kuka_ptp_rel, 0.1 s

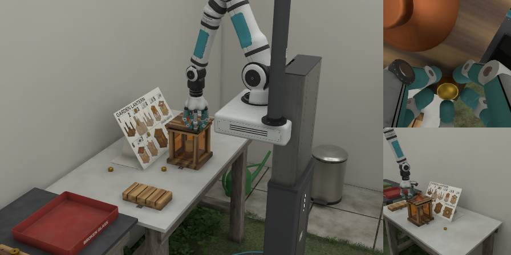R joints 11 19 142 0 18 -160, 372 -60 222, 0 0 -100, -86 52 0, 32, tips 0 -24 147, 23 -7 146, 14 19 147, -14 19 146, -23 -7 146. Torso joints 839. Base. Camera -486 1676 1073, 41 -81 -41, -89 -45 -1

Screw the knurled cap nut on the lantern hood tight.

PTP_REL {A1 0.01, A2 -0.09, A3 0.04, A4 -0.08, A5 0.05, A6 -0.09}
GRIP(32.6)
